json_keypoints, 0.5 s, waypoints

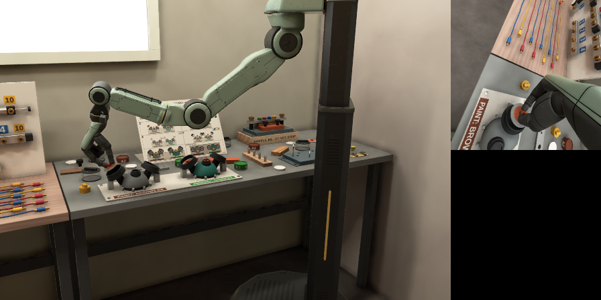R 689 234 109, -38 -32 -87, 87 20 -46, 0, tips 20 43 149, 22 71 150, 8 53 79, -13 50 70. Base. Camera -72 1547 568, 22 -94 -27, -97 -23 0
{"arm": {"points": [734.6, 272.8, 213.2, 679.9, 232.3, 113.9, 697.2, 236.2, 104.7], "thumb": [19.6, 43.3, 148.7], "index": [21.5, 70.6, 150.0], "middle": [8.4, 53.2, 78.9], "ring": [-13.4, 50.4, 69.7]}, "base": [0.0, 0.0, 0.000]}

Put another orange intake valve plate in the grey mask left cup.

{"arm": {"points": [729.1, 268.1, 203.1, 674.4, 227.5, 103.8, 691.7, 231.5, 94.6], "thumb": [19.9, 49.1, 146.9], "index": [22.3, 65.3, 148.5], "middle": [8.4, 53.1, 79.1], "ring": [-13.4, 50.0, 70.0]}, "base": [-0.3, 0.0, -0.001]}
